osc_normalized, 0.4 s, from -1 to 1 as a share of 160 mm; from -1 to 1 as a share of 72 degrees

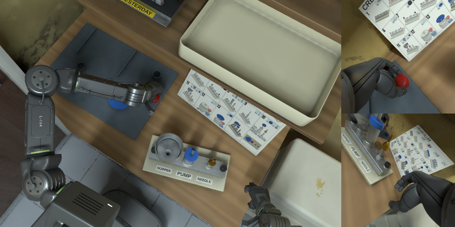R 453 -337 127, 0 0 -100, 77 64 0, 33, tips 13 17 104, 20 62 105, 5 62 105, -8 34 55, -18 32 50. L 561 172 85, 0 0 -100, -100 6 0, 29, tips 12 -18 104, 20 -60 105, 5 -60 105, -8 -34 51, -18 -33 45. Base. Camera 182 -125 1251, 29 17 -94, 60 -79 5

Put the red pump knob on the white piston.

[0.000, -0.003, -0.001, 0.000, 0.000, 0.000, 0.18, 0.000, 0.000, 0.000, 0.000, 0.000, 0.000, 0.000, 0.000, 0.000, 0.000, 0.000, 0.000, 0.000, 0.000, 0.000, -0.162, -0.423, 0.367, 0.001, -0.003, -0.038, 0.65, 0.000, 0.000, 0.000, 0.000, 0.000, 0.000, 0.000, 0.000, 0.000, 0.001, -0.005, -0.021, -0.002, -0.007, -0.011, 0.000, 0.000, 0.000]
